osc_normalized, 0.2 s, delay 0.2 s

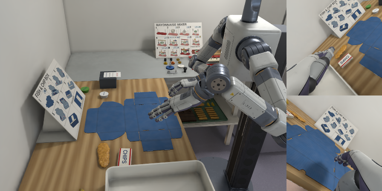R 337 -9 77, 40 6 -91, 90 14 41, 96, tips 15 -12 123, 21 106 124, 4 106 125, -13 107 122, -28 104 102. L 395 477 275, -3 -8 -100, -98 17 2, 28, tips 55 -104 75, 27 -141 101, 5 -153 102, -18 -145 97, -40 -121 88. Base. Camera 498 1186 797, 4 -86 -51, -100 -5 1

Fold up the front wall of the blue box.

[0.000, 0.000, 0.000, 0.000, 0.000, 0.000, -1.00, 0.000, 0.000, 0.000, 0.000, 0.000, 0.000, 0.000, 0.000, 0.000, 0.000, 0.000, 0.000, 0.000, 0.000, 0.000, 0.105, -0.148, -0.130, -0.044, -0.007, -0.157, 0.40, 0.000, 0.000, 0.000, 0.000, 0.000, 0.000, 0.000, 0.000, 0.000, 0.000, 0.000, 0.000, 0.000, 0.000, 0.000, 0.000, 0.000, 0.000]
